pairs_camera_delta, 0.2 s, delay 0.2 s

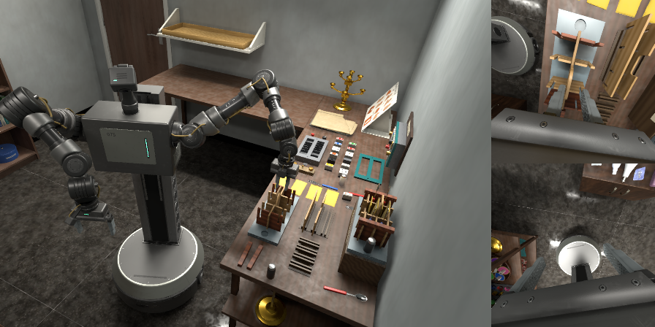R -549 246 1146, -6 81 58, -100 -7 0, 110. L 159 99 1369, -6 81 58, 91 28 -30, 30. Base. Camera 1063, 6 -81 -58

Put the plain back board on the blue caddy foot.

R: position x=+1 y=+1 z=+0 | L: position x=+91 y=+45 z=-20 rotation rx=+0.0 ry=-0.4 rz=-0.3 | base forward=+0 left=+0 turn_left=+0.0
